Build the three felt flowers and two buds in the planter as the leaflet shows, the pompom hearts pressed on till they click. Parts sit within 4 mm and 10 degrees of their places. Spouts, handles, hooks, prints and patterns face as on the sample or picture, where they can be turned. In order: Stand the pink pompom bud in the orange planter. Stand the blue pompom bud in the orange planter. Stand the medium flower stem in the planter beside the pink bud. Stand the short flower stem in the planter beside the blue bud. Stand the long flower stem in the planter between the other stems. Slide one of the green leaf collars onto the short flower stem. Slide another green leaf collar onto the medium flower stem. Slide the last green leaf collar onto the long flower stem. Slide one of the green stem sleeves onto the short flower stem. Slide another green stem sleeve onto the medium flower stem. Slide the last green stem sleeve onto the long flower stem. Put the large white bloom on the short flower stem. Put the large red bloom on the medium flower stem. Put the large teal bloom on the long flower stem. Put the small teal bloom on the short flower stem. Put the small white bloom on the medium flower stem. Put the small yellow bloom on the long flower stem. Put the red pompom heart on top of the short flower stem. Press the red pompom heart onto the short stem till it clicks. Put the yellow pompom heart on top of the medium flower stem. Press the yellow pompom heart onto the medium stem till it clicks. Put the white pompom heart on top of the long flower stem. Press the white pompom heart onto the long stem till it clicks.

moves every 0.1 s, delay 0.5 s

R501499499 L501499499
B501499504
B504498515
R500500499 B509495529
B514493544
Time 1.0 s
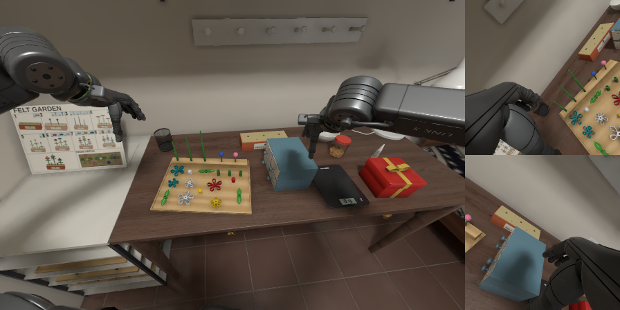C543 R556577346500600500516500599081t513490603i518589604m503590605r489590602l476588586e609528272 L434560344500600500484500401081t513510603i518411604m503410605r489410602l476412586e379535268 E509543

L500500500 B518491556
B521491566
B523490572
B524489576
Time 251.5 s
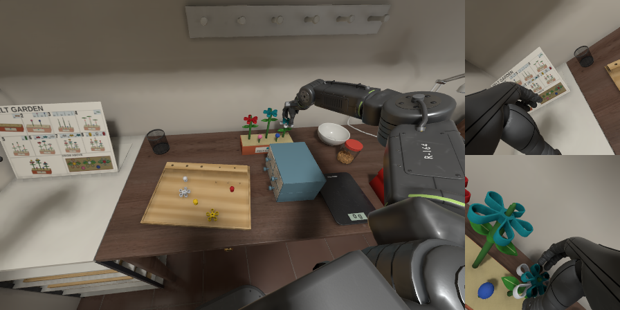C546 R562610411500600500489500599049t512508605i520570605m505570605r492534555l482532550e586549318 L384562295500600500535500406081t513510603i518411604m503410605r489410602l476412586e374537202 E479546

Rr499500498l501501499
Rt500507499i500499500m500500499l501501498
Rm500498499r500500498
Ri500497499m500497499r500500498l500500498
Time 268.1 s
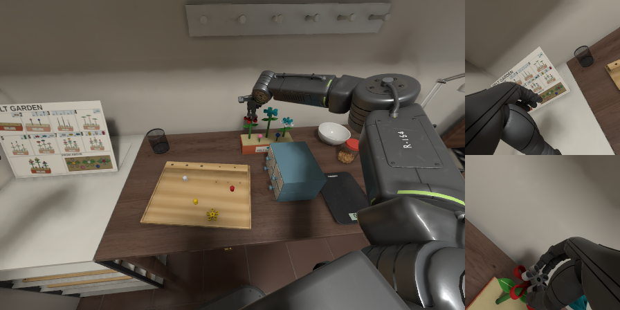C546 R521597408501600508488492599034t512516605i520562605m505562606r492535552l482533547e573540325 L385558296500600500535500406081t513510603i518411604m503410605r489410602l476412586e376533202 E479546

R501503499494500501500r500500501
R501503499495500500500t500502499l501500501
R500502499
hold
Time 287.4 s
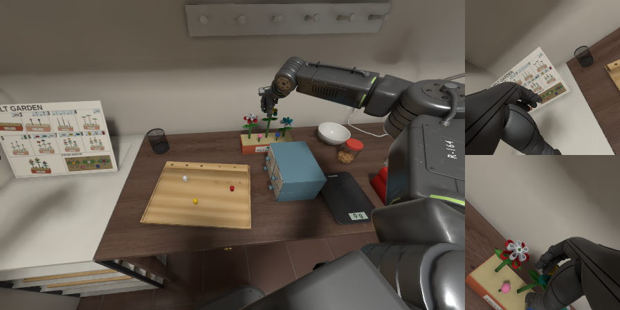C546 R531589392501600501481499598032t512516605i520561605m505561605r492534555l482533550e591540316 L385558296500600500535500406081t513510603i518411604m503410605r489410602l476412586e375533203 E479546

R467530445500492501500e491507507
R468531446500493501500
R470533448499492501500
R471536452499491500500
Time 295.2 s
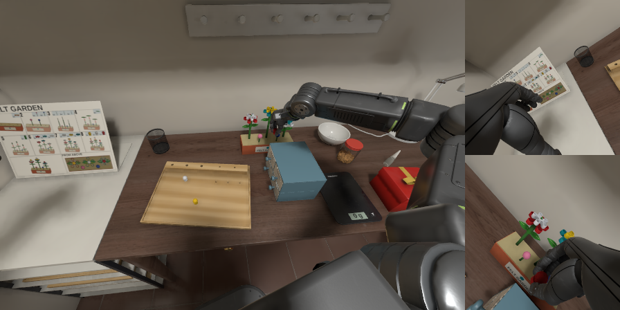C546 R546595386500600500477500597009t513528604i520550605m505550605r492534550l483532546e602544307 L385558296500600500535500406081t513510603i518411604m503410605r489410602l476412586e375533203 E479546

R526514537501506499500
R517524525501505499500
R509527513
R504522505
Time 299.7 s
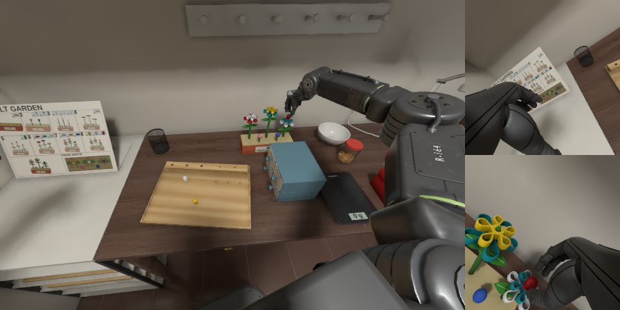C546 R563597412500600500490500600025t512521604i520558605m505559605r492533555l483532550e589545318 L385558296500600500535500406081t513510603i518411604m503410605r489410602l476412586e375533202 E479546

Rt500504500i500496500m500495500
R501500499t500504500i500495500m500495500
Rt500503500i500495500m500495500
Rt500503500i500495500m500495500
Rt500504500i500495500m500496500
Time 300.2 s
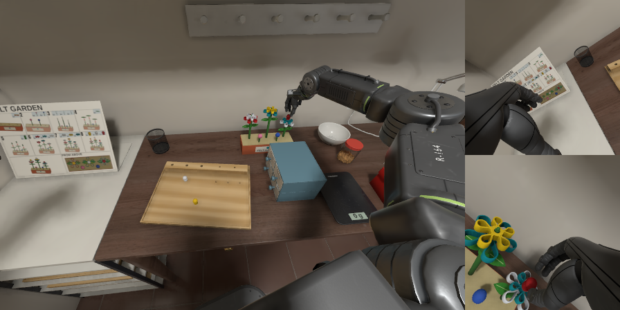C546 R563597412500600500490500600023t513521604i520557605m505557605r492533555l483532550e589545318 L385558296500600500535500406081t513510603i518411604m503410605r489410602l476412586e375533202 E479546

Rt500504500i500497500
Rt500502500i500499500
Rt500507498i499496499m500496498l500501500
Rt500501500i500499500m501500500
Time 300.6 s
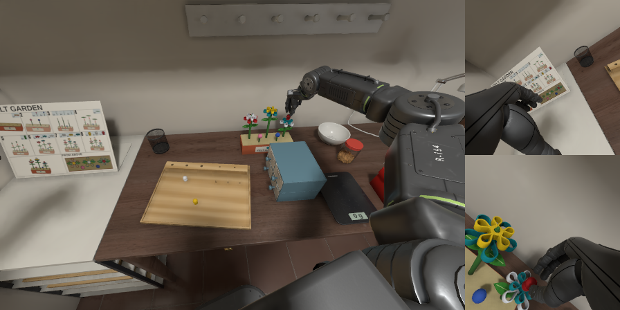C546 R563597412500600500490500600013t513526604i520551605m505551605r492533555l483532550e589545318 L385558296500600500535500406081t513510603i518411604m503410605r489410602l476412586e375533202 E479546

Rt500504499i499497499m500498499
Rt500498501i500502500m500502501
R501500499t500499501
hold
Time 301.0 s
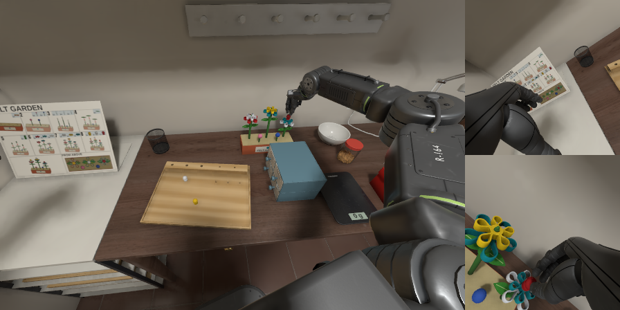C546 R563597412500600500490500600006t513530604i520548605m505548605r492533555l483532550e589545318 L385558296500600500535500406081t513510603i518411604m503410605r489410602l476412586e375533202 E479546

R501501499
R501501499
R500502499
R500503499
R500504499
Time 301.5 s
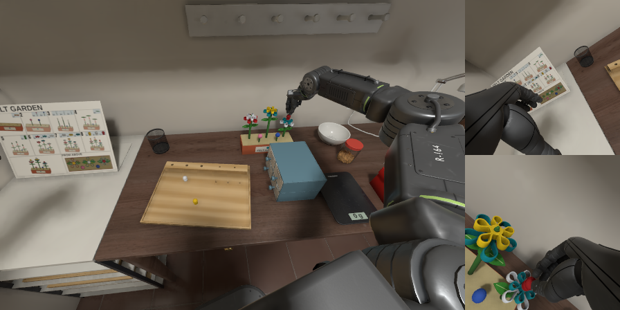C546 R563597412500600500490500600004t513531604i519547605m505547605r492533555l482533550e589545318 L385558296500600500535500406081t513510603i518411604m503410605r489410602l476412586e375533202 E479546

R500504498
R500504498
R500505498
R500506499
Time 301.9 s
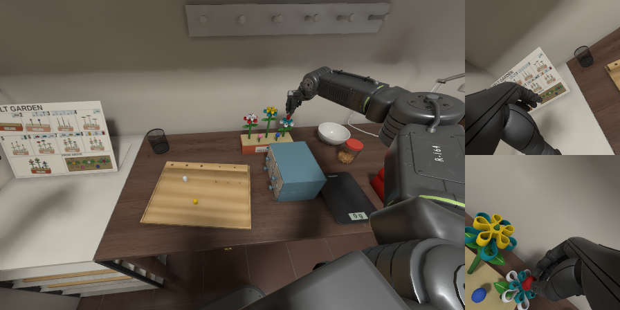C546 R563598412500600500490500600004t513531605i520548605m505548605r492533555l482533550e589546318 L385558296500600500535500406081t513510603i518411604m503410605r489410602l476412586e375533202 E479546

R500507499
Ri501500501
Rm500498499
hold
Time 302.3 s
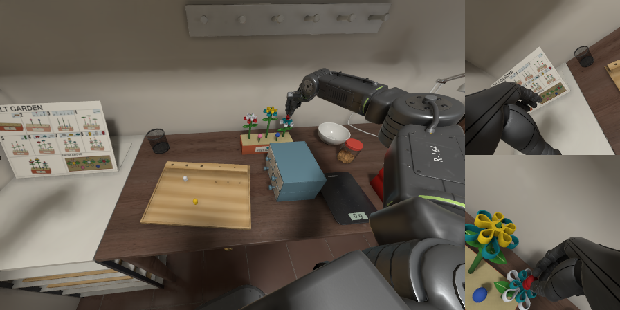C546 R563599412500600500490500600005t513531605i520548605m505548606r492533555l482533550e589546318 L385558296500600500535500406081t513510603i518411604m503410605r489410602l476412586e375533202 E479546

R502506499
Rm500497499
hold
Ri499500500
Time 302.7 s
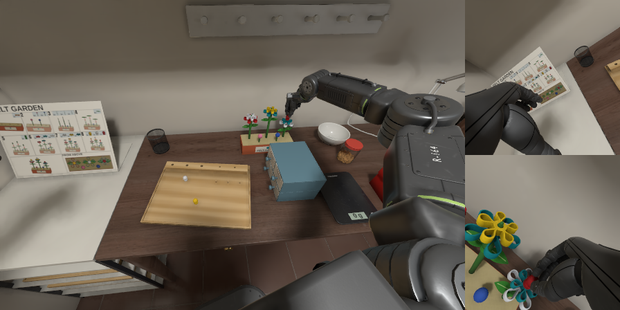C546 R565599411500600501490499599005t513531605i520548605m505549606r492533555l482533550e592547317 L388558293500600500536500407081t513510603i518411604m503410605r489410602l476412586e379533201 E479546

R502507499e498497501
R502508500e498500501
R502509500t500501499i500501500e498501501
R501509500t500502499m500497498e498502501
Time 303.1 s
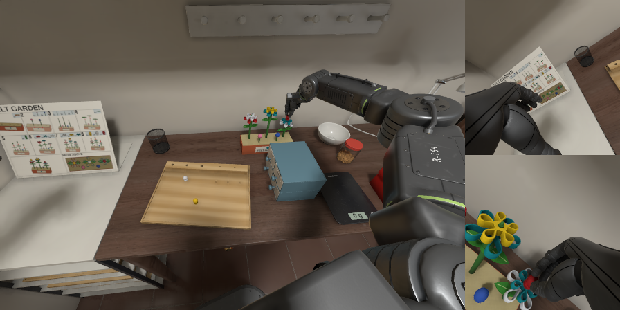C546 R565599411500600501490499599005t513530605i520547606m505549606r492533555l482533550e592547317 L388559294500600500536500407081t513510603i518411604m503410605r489410602l476412586e379533201 E479546

hold
hold
Rt500504499i500498500
Rt501507498i499497499m500496499r499501499l500500499
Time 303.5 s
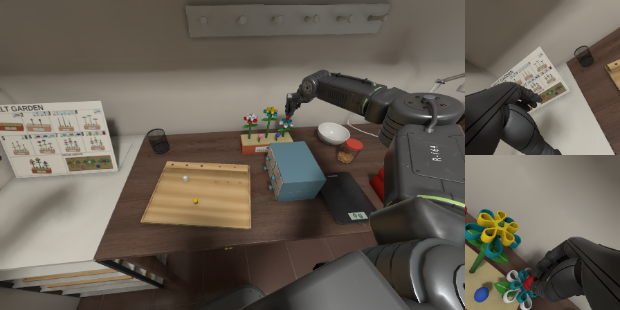C546 R565600411500600501490499599005t513530605i520547605m505548606r492533555l482533550e592546317 L388558294500600500536500407081t513510603i518411604m503410605r489410602l476412586e379533201 E479546

Rr499500498l500500498
Rr500500498
R502506499r500500498l500500498
R502504499
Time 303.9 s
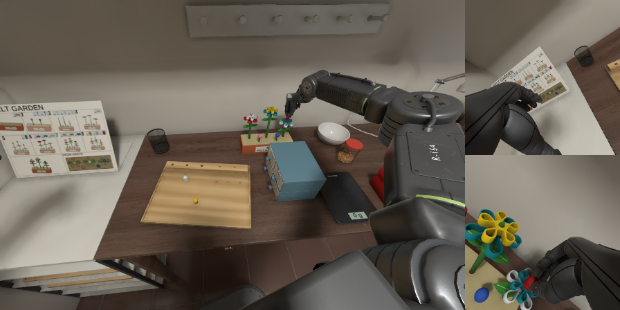C546 R565600411500600501490499599005t512530604i520547605m505548605r492533555l482533550e591546318 L388558294500600500536500407081t513510603i518411604m503410605r489410602l476412586e379533201 E479546

R502501499
R502499499
R502497499
R501494499i500497499m499495498r500501499
R501492498
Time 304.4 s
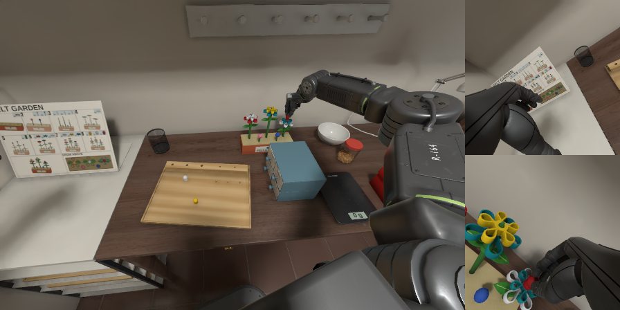C546 R565599411500600501490499599005t512531604i519547605m506548605r492534552l482533547e591546317 L388558294500600500536500407081t513510603i518411604m503410605r489410602l476412586e379533201 E479546

R500491498m500498499
Rt499496502i501503501m500503501r500499504l500500503
hold
R500498499i500502501m500503501r500499503l500499502
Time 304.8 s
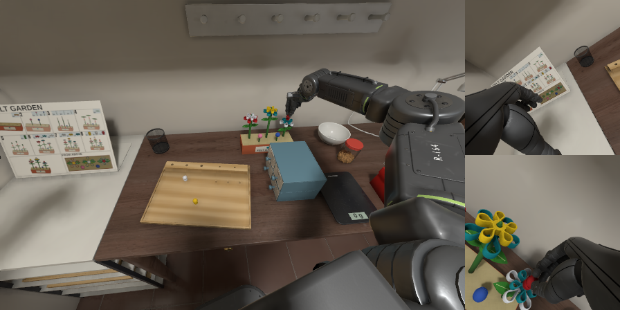C546 R563598412500600500490500600001t513533603i519546605m505546605r492534552l482533547e589545318 L385558296500600500535500407081t513510603i518411604m503410605r489410602l476412586e375533203 E479546

Rr500500501l500500501
hold
R500500499
R500503499
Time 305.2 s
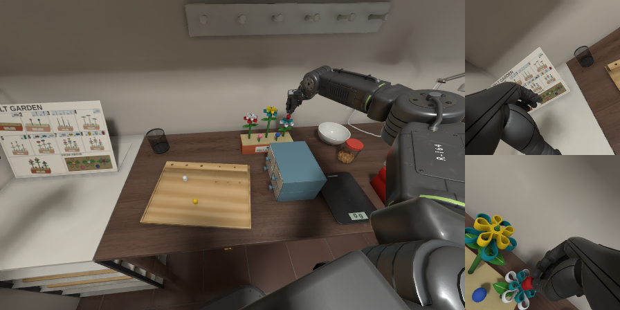C546 R563596412500600500490500600002t513533604i520547605m505546605r492534555l482533549e589544317 L385558296500600500535500406081t513510603i518411604m503410605r489410602l476412586e375533202 E479546

R500504499
R500501499500501500500
R500497499
hold
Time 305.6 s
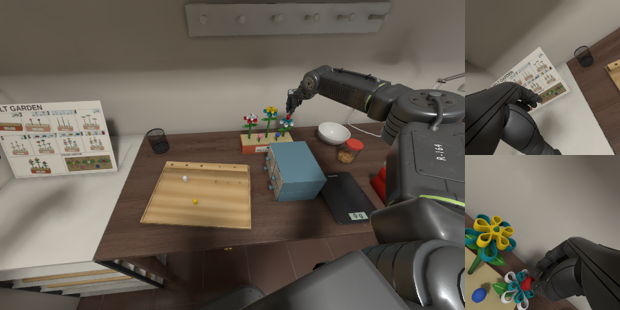C546 R563596412500600500490500600004t512531605i520547605m505548605r492533555l482533550e589544317 L385558296500600500535500406081t513510603i518411604m503410605r489410602l476412586e375533202 E479546

hold
hold
hold
Rt500496500i500504500m500504500
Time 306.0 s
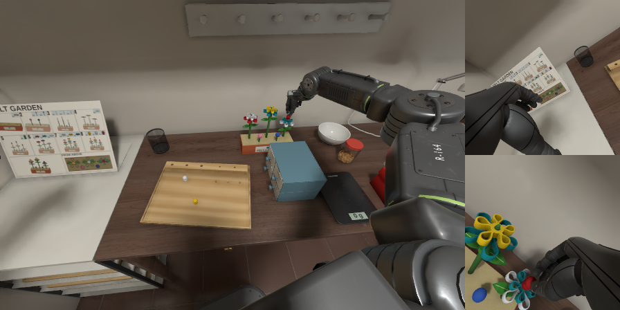C546 R563597412500600500491500600004t512531605i520547605m505548605r492534556l482533550e589544318 L385558296500600500535500406081t513510603i518411604m503410605r489410602l476412586e375533202 E479546

Rt500491500i500509500m500509500
Rt500487500i500513500m500512500
hold
hold
hold
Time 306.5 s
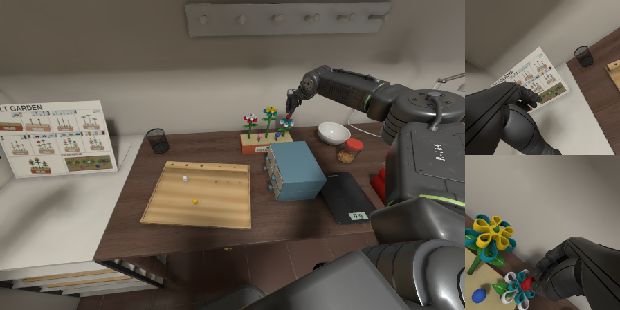C546 R563597412500600500491500600005t512531605i520548605m505548605r492534556l482533550e589544318 L385558296500600500535500406081t513510603i518411604m503410605r489410602l476412586e375533202 E479546

hold
hold
hold
hold
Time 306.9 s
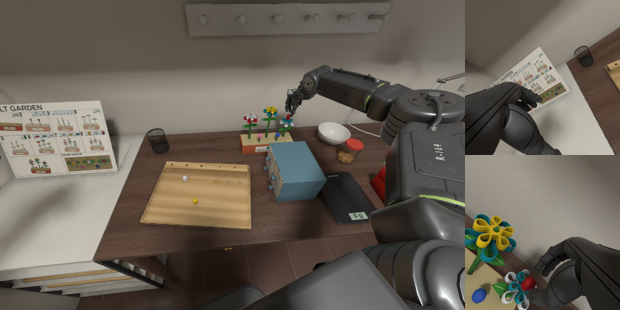C546 R563597412500600500491500600030t512518605i520561605m505560605r492534556l482533550e589544318 L385558296500600500535500406081t513510603i518411604m503410605r489410602l476412586e375533202 E479546

R500503498
R499507498
R499511498
R499514499
R500514499
R500513499
R500508499
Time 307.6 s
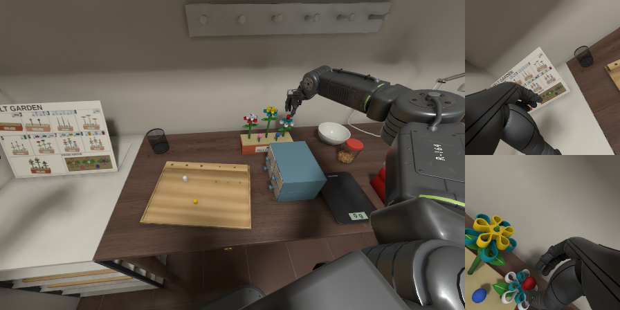C546 R563597412500600500491500600030t512518605i520561605m505560605r492534556l482533550e589545318 L385558296500600500535500406081t513510603i518411604m503410605r489410602l476412586e375533202 E479546

hold
hold
hold
hold
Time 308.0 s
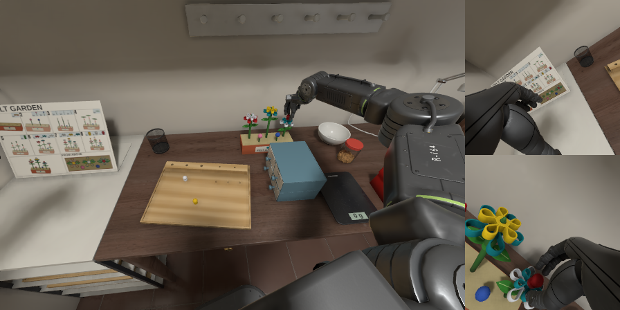C546 R563602412500600500491500600030t512518605i520561605m505560605r492534556l482533550e589546318 L385558296500600500535500406081t513510603i518411604m503410605r489410602l476412586e375533202 E479546

Rt500506500i500495500m500495500
hold
Rt500506500i500495500m500495500
Rt500505500i500495500m500495500
Rt500504500i500495500m500495500
Rt500505500i500494500m500495500
